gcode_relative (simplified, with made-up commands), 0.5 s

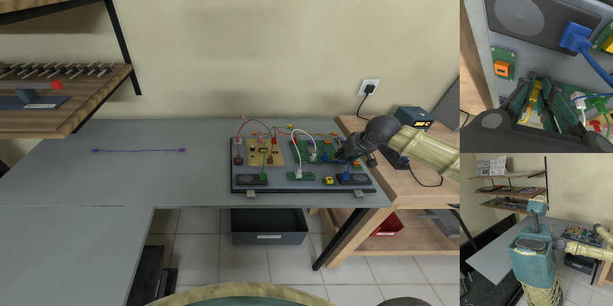R 607 -585 925, 41 -8 -91, 22 98 2, 15. Base. Head -12 42. Camera 131 -19 1487, 72 -16 -67, -22 -98 0

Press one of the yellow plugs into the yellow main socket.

G91 G1 X0.4 Y0.1 Z-11.8 A0.0 B0.0 C0.0 S0.0
